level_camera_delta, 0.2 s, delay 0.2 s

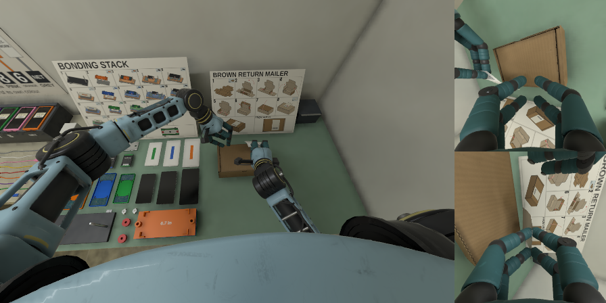R 118 532 336, 3 54 84, 2 -84 54, 0, tips 18 -3 130, 19 8 131, -19 6 130, -19 -5 130. L -7 535 372, 49 87 -8, -86 50 13, 11, tips 19 14 131, 19 -13 131, -19 -14 131, -19 14 131. Base. Head -7 59. Camera 1537, 0 86 51, 100 0 0

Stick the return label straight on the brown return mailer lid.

R469534473493499501500t500511494i500475484m500479488r500519489 L500500500500500500501t500500500i500500500m500500500r500500500 B500500500
